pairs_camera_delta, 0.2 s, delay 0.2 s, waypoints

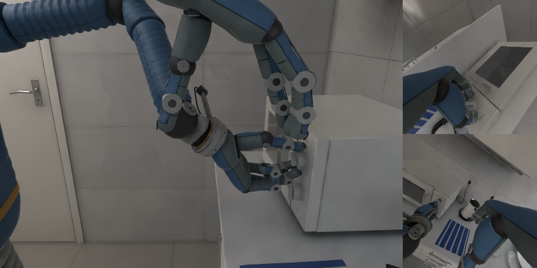R 39 -25 437, 0 94 33, 100 0 0, 154, tips 26 -17 196, 37 167 199, 7 168 200, -22 168 194. L 228 61 728, 100 -1 3, 1 -79 -62, 46, tips 26 -39 198, 41 -110 199, 11 -111 200, -18 -64 106. Camera 1319, -1 -94 -33

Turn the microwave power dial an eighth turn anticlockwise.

R: position x=-1 y=+0 z=-1 rotation rx=+0.0 ry=+0.0 rz=-0.1 | L: position x=-40 y=+0 z=+0 rotation rx=+0.0 ry=+0.0 rz=-0.1 grip=-1 thumb thumb_x=-1 thumb_y=+0 thumb_z=+0 index index_x=+1 index_y=+1 index_z=+0 middle middle_x=+0 middle_y=+0 middle_z=+0 ring ring_x=+0 ring_y=+0 ring_z=+0
